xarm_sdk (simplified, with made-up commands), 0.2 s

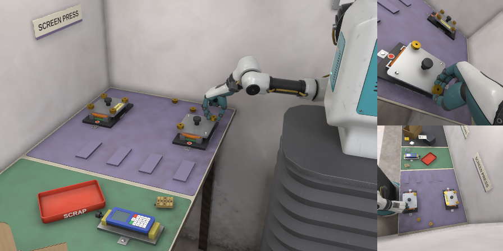R 380 -374 55, 0 0 -100, 98 -18 0, 18, tips 14 29 124, 24 63 126, 6 61 125, -10 40 65, -22 39 59. Base. Camera 197 781 687, 20 -84 -50, -97 -25 4
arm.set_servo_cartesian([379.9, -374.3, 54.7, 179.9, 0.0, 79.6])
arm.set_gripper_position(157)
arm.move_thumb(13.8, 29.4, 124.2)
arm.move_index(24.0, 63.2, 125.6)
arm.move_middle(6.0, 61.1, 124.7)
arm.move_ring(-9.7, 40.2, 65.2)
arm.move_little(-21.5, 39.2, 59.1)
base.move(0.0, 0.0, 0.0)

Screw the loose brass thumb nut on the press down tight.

arm.set_servo_cartesian([380.3, -373.3, 54.8, 179.8, 0.0, 67.9])
arm.set_gripper_position(6)
arm.move_thumb(18.1, 56.3, 113.7)
arm.move_index(21.5, 49.2, 120.6)
arm.move_middle(5.6, 50.7, 119.9)
arm.move_ring(-9.7, 40.2, 62.4)
arm.move_little(-20.5, 39.2, 56.6)
base.move(0.0, -0.1, 0.0)
